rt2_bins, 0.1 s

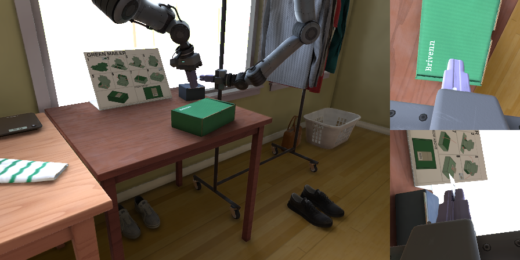R 409 -132 145, 91 42 0, 0 0 100, 3. L 208 129 185, -3 -31 -95, -99 -10 7, 0. Base. Camera -540 869 429, 65 -65 -39, -70 -71 1

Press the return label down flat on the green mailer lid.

0 114 137 127 128 128 133 245 128 128 128 128 128 128 255 128 128 128
